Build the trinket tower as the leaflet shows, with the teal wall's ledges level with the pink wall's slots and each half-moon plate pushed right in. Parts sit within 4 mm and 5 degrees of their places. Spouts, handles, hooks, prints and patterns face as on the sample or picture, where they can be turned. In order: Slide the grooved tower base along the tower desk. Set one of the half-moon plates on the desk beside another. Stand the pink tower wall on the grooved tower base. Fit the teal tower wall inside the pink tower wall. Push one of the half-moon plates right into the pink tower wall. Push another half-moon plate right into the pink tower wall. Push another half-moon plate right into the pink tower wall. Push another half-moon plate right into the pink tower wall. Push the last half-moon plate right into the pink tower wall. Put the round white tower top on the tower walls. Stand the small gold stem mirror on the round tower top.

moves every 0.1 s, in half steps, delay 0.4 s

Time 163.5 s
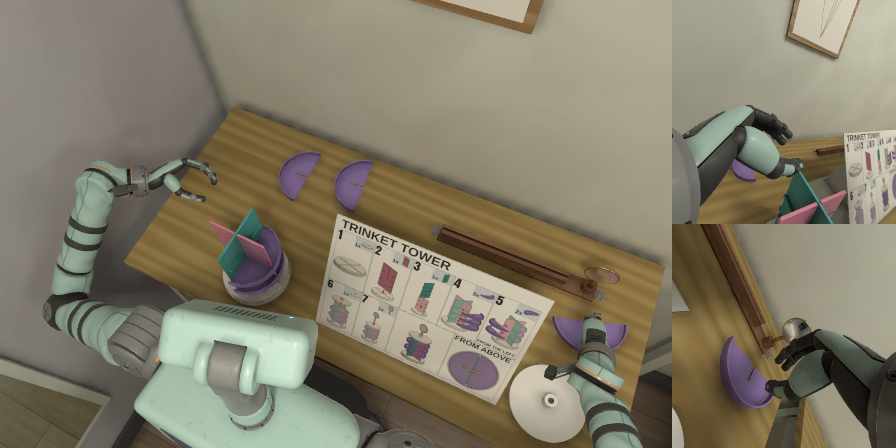C563 R620786324534593512524479595024t513521604i520558605m505558605e585709237 L419728389581546463452514413030t513482604i520439605m506439605e344757334

L515546483499496506500
L522532486
L517516491e513518493
hold
L500498498
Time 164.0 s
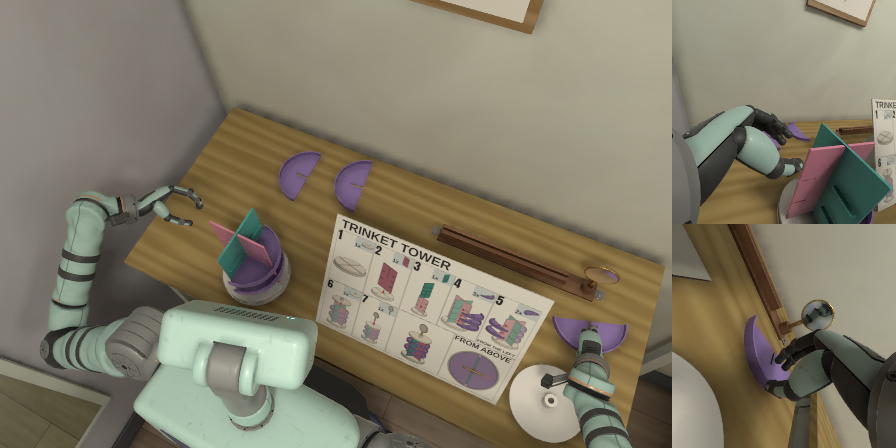C563 R622797321535593510526480594024t513521604i520558605m505558605e586716238 L409748385578556472461508408030t513482604i520439605m506439605e344764317

L498498498
hold
hold
hold
hold
R502498498 L502498498
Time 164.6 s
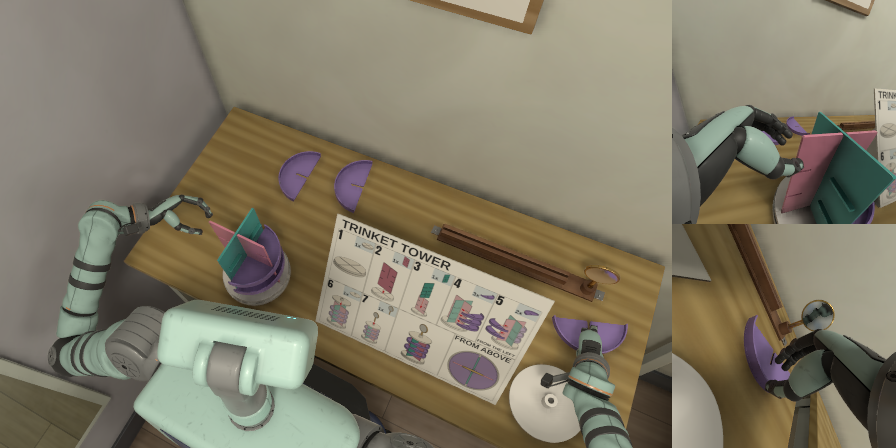C563 R622797321535593510526480594024t513521604i520558605m505558605e586716238 L412752383577557472462508408030t513482604i520439605m506439605e346768315

hold
R502496500
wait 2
R497508496t500502500i500499500m500499500 L511504494t500498500i500503500m500503500
R499520496500502500500t500505500i500496500m500496500 L520512490500498500500t500495500i500505500m500505500
R501524496t500505500e501514506 L524516489i500505500m500505500
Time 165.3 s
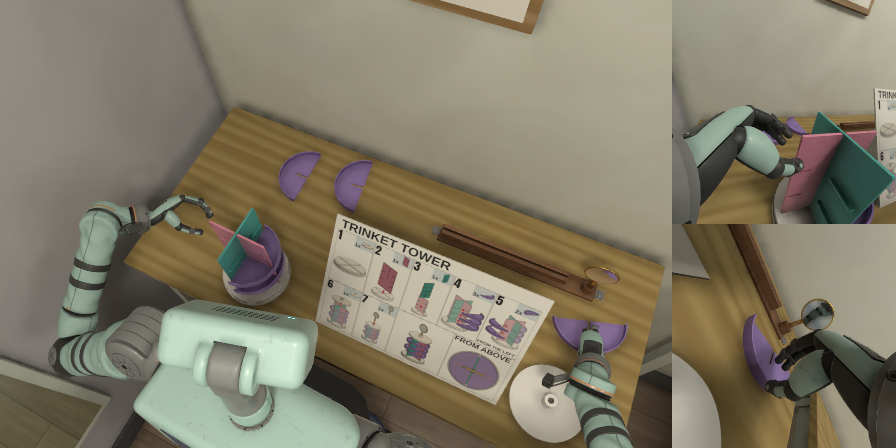C563 R623797321535593510526480594024t513521604i520558605m505558605e586717238 L412753383577557472462508408030t513482604i520439605m506439605e346768315

R501520496t500505500i500496500m500496500 L526516489t500496500i500506500m500506500
R498510498t500504500i500496500m500496500 L524514489t500496500i500506500m500506500
R498502498t500504500i500496500m500496500 L520514490i500506500m500506500
Rt500504500i500496500m500496500 L511508494t500497500i500506500m500506500
Rt500504500i500496500m500496500 Lt500496500i500506500m500506500
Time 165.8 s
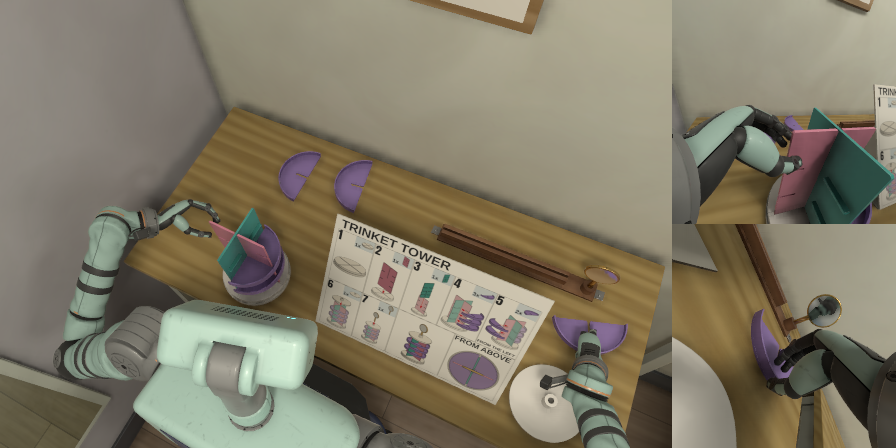C563 R623802321535593510527480594017t513525604i520555605m505554605e586719239 L417756382578557473462507408021t513478604i520444605m506444605e348770314

Rt500504500i500495500m500496500 Lt500496500i500506500m500506500
Rt500504500i500495500m500496500 Lt500496500i500506499m500506499
Rt500504500i500495500m500496500 Lt500496500i500505499
Rt499500500i500494500m500496500 Lt500496500i499502499m500501499
Rt500506498i499497499m500498499 Lt500499500m500502499
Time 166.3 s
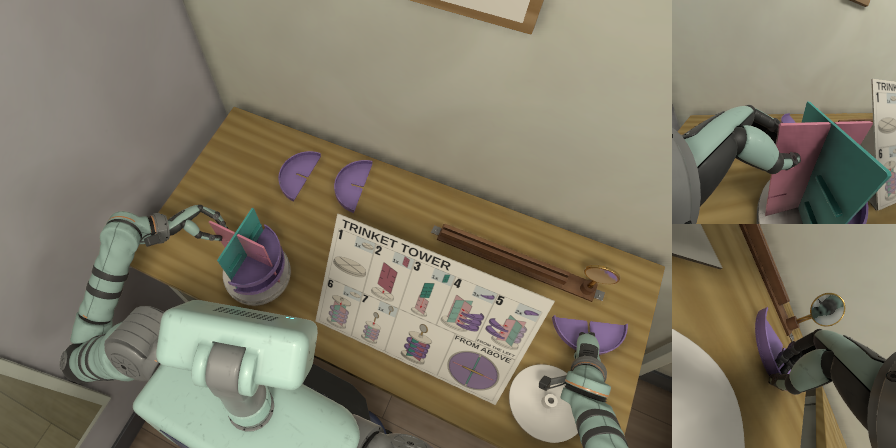C563 R623803321535593509527480594005t513531604i520549605m505549605e586720239 L421758380578557473462507408008t513473604i520453606m506453606e351772313

Rt502518492i498493496m500493496 Lt501489496i498506498m499507497
Rt503528485i497488493m499489492 Lt502478490i497512495m498513493
Rm499489493 Lt504472485i496516492m498516490
Rt504528485i497487493m499488492
Lt503473486i495516493m497516491
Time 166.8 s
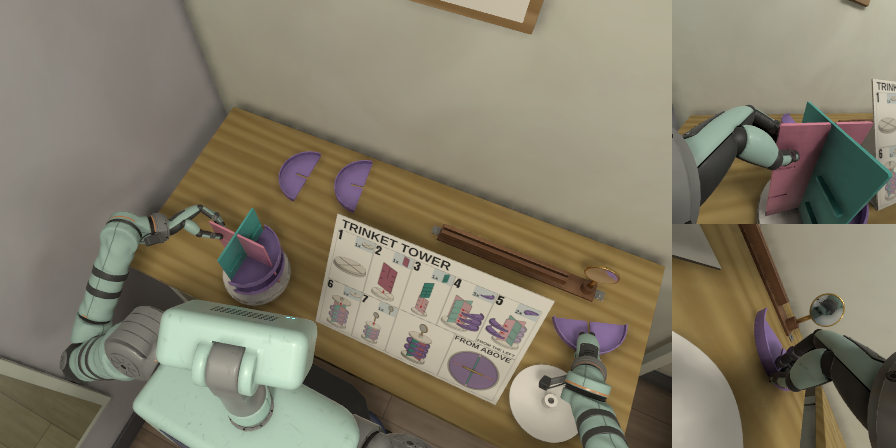C563 R623803321535593510527480594000t513533605i520544606m505545605e586720239 L421758380578557473462507408002t513470605i520455606m506455606e351772313

Rt504527485
hold
Rm501487493
hold
hold
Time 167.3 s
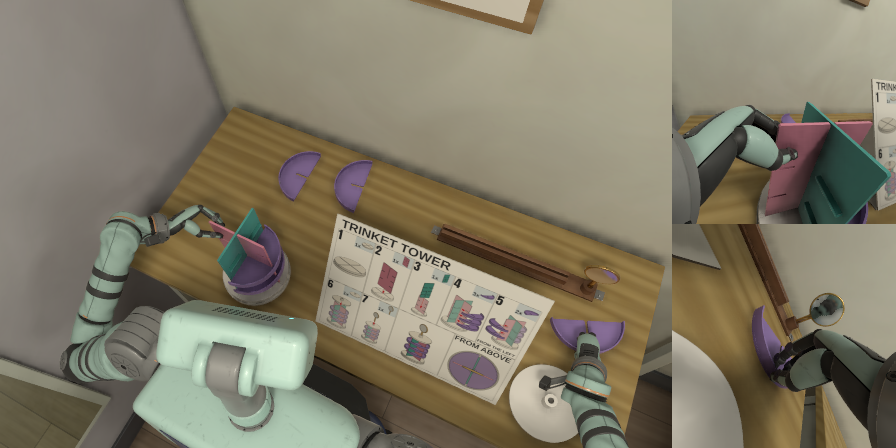C563 R623803321535593510527480594000t514534604i523543604m504545604e586720239 L421758380578557473462508408000t513468604i519456605m505456605e351772313

Rt504528484
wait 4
R500480498 L499500496
R498458498 L499502496
R492430502 L497504496
R485412505502498500500 L498506498
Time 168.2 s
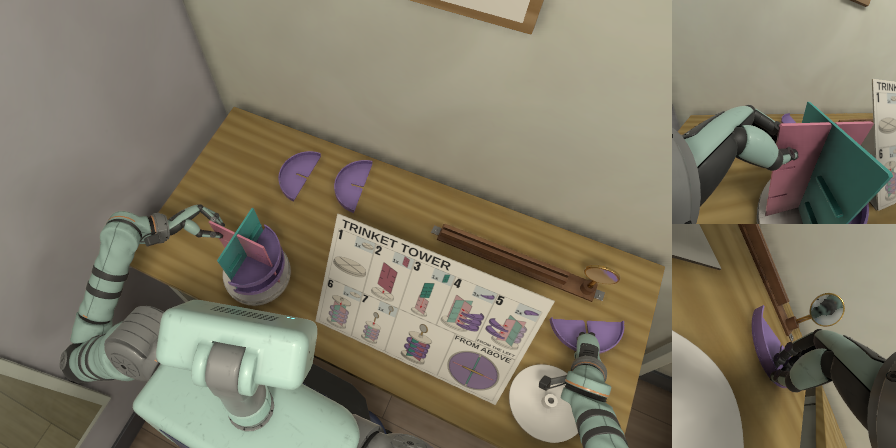C563 R623803321535593510527480594000t513534604i523542604m505545605e586720239 L421758380578557473462507408000t513468604i522457606m506457606e351772313

R475400509502496502500 L500506498
R466396515502494502500 L500506498500500500500e506510501
R459398518502492502500
R453400521502492502500
R450402524503490504500
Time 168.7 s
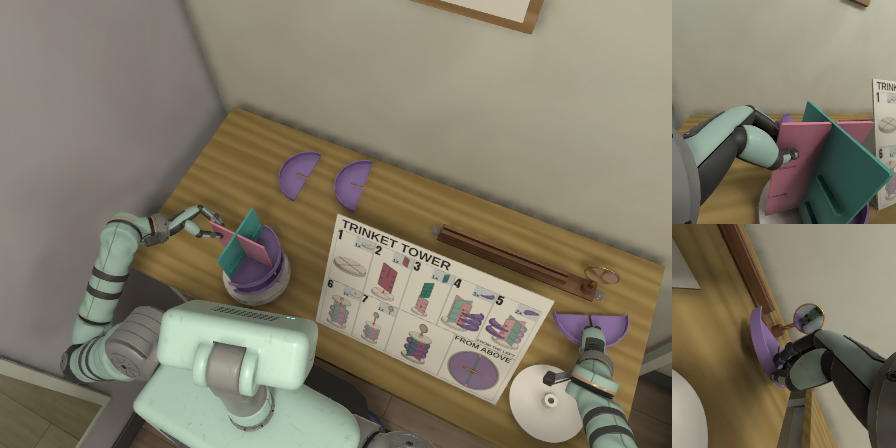C563 R621790322535593510526480594000t513535604i523542604m505545605e585710237 L421759380578557473462508408000t514468604i522457606m506457606e351772312

R446404525503490504500
R442406527503490504500
R438408528503488504500
R435412531503486504500
R433414531501486506500
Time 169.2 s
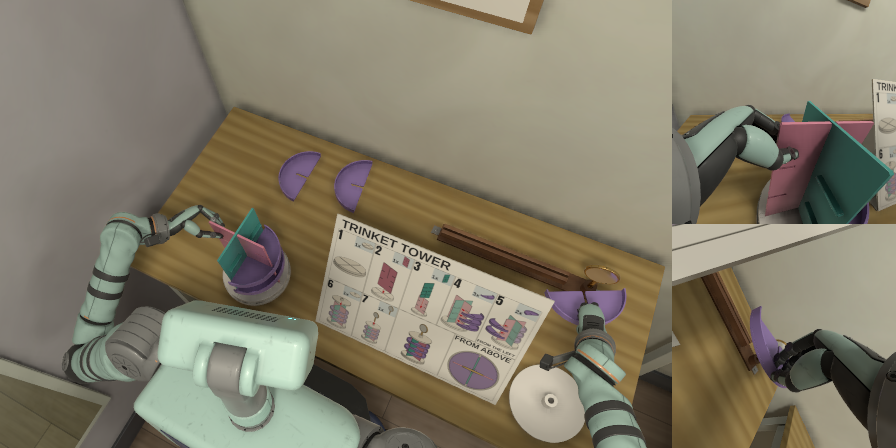C563 R610763327533593514520478595000t513535604i523542604m505545605e581698231 L421759380578557473463508408000t514468604i522457606m506457606e351773313

R431418534499486506500
R429422534499484506500
R427424534499484506500 Li494516491
R423426535499484506500
R421432536497482507500e513492555
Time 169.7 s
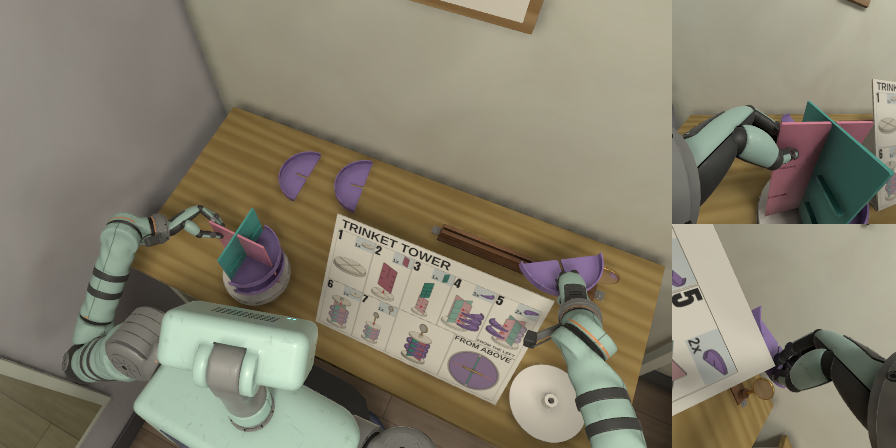C563 R593739335527594519510477597000t513535604i523542604m505545605e579694231 L421759380578557473463508408000t514468604i522457606m506457606e351773313

R417436536497482507500
R413438537497482507500
R411444535497480507500
R409450534495478505500
R404454533495478505500
